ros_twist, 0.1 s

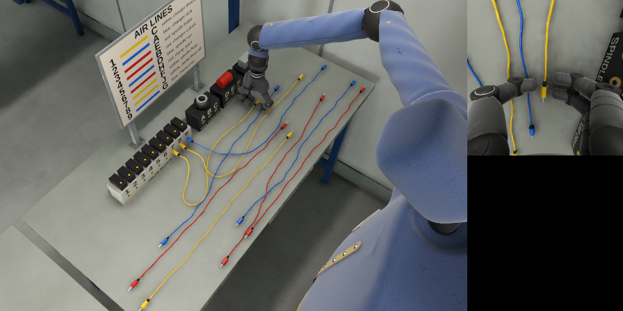R 815 -542 862, 0 1 -100, 100 9 0, 23, tips 0 -23 158, 15 22 160, -15 22 160. Base. Camera 125 410 2230, 36 -42 -83, -76 -65 0

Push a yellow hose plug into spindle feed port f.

twist: {linear: {x: 0.001, y: 0.001, z: -0.018}, angular: {x: 0.00, y: 0.00, z: 0.00}}
gripper: {position: 0.023}
thumb: {thumb_x: 0.000, thumb_y: 0.000, thumb_z: 0.000}
index: {index_x: 0.000, index_y: 0.000, index_z: 0.000}
middle: {middle_x: 0.000, middle_y: 0.000, middle_z: 0.000}
cmd_vel: {linear: {x: 0.000, y: 0.000}, angular: {z: 0.00}}
